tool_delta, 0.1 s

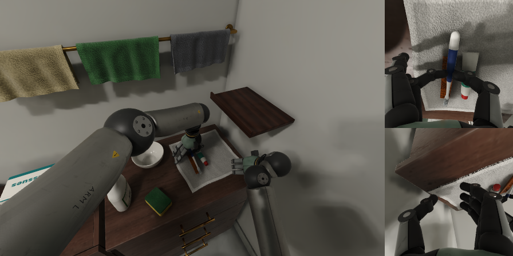R 224 606 408, -16 84 52, -99 -13 -10, 45, tips 0 -32 145, 23 30 147, 0 30 146, -23 30 147. L -8 627 502, -5 100 5, 92 2 40, 7, tips 0 16 129, 23 -82 143, 0 -9 131, -23 -87 141. Base. Head -8 42. Camera 658, 0 67 74, 100 0 0

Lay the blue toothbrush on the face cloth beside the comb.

R500500500500500500499t500500500i500500500m500501500r500500500 L499500506499500500493t500497498i500500500m500506496r500495497 B500500500
